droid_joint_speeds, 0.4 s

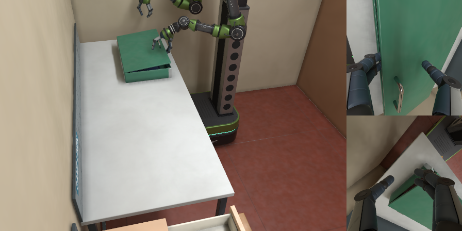R joints 8 -5 127 -20 -88 -153, 446 -313 992, 0 0 -100, -75 66 0, 42, tips 0 -31 146, 12 29 147, -12 29 147. L joints -28 -27 125 -41 -42 -135, 424 126 927, 44 0 -90, 90 1 44, 80, tips 0 47 146, 12 -49 147, -12 -50 146. Torso joints 698. Base. Camera 773 1980 1953, -18 -74 -65, -97 23 1

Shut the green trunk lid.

[0.00, 0.00, 0.00, 0.00, 0.00, 0.00, 0.66, 0.000, 0.000, 0.000, 0.000, 0.000, 0.000, 0.000, 0.000, 0.000, 0.00, 0.00, -0.04, 0.01, 0.01, 0.02, 0.32, 0.000, 0.005, 0.000, 0.000, -0.004, 0.000, 0.000, -0.005, 0.000, 0.000, 0.000, 0.000, 0.000]
